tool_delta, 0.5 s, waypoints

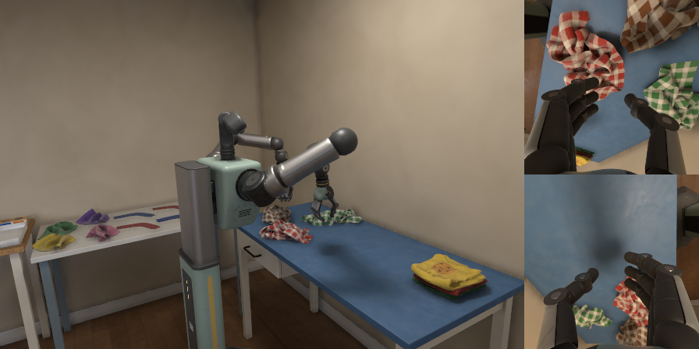R 271 525 1512, 10 99 5, -96 11 -26, 38, tips 0 -29 145, 23 27 147, 0 27 147, -23 27 147. L 117 530 1861, 9 99 -14, 56 6 83, 38, tips 0 29 145, 23 -27 147, 0 -27 147, -23 -27 147. Base. Camera 1559, -1 21 98, 100 5 0

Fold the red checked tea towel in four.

R471510527496502533501t500501500i500500500m500499500r500501500 L483502540522481439502t500500500i500499500m500500500r500500500 B500500500
